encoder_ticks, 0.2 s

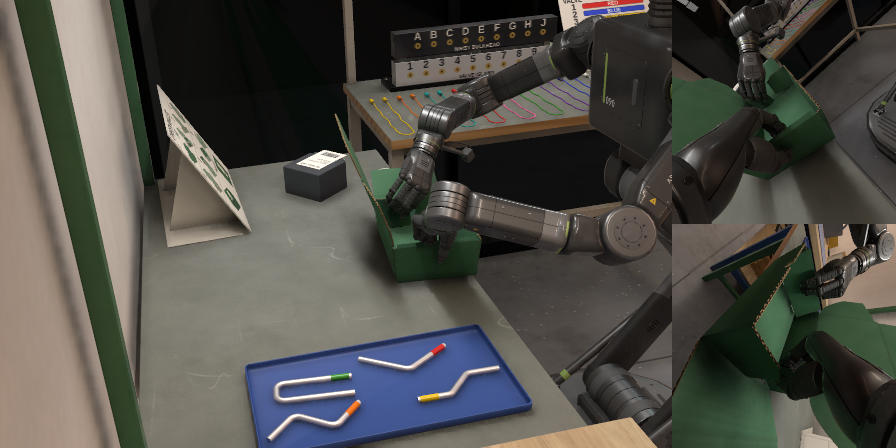R joints 49 42 -59 105 51 -49 -35, 525 -118 897, 55 -10 -83, 19 98 0, 0, tips 15 38 123, 22 51 126, 5 50 124, -12 49 120, -27 53 109. L joints 50 21 -29 69 84 -94 -72, 513 120 906, -2 -18 -98, 15 97 -18, 15, tips 15 -42 123, 23 -72 125, 6 -71 124, -10 -42 59, -21 -41 53. Torso joints 320. Base. Camera 959 1402 1646, -17 -88 -44, -98 21 -6
2608,2530,1379,3247,2632,1485,1648,0,15,38,123,22,51,126,5,50,124,-12,49,120,-27,53,109,2619,2291,1714,2828,3003,980,1226,15,15,-42,123,23,-72,125,6,-71,124,-10,-42,59,-21,-41,53,320,0,0,2048

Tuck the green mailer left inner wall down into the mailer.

2608,2530,1378,3246,2631,1486,1646,1,18,66,110,19,31,117,5,43,120,-12,47,120,-27,53,109,2602,2288,1751,2795,3054,979,1186,0,17,-63,114,22,-62,123,6,-61,121,-10,-42,58,-21,-41,53,320,0,0,2048
